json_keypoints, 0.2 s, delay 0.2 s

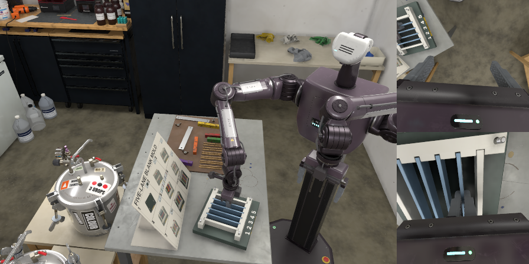R 502 -206 50, 0 0 -100, -95 -33 0, 5. L 511 123 404, 0 0 -100, 0 100 0, 110. Base. Camera 1259 277 1162, -59 -51 -62, -65 76 -1
{"right": {"points": [501.8, -205.4, 170.3, 513.3, -201.6, 50.3, 489.8, -209.7, 50.4]}, "left": {"points": [511.6, 122.7, 523.6, 511.4, 187.9, 403.7, 511.4, 57.9, 403.5]}, "base": [0.0, 0.0, 0.000]}

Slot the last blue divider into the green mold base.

{"right": {"points": [502.5, -205.2, 170.3, 519.6, -199.5, 50.3, 484.8, -211.5, 50.4]}, "left": {"points": [511.5, 123.0, 523.6, 511.4, 188.1, 403.6, 511.4, 58.1, 403.6]}, "base": [-0.1, -0.1, 0.000]}
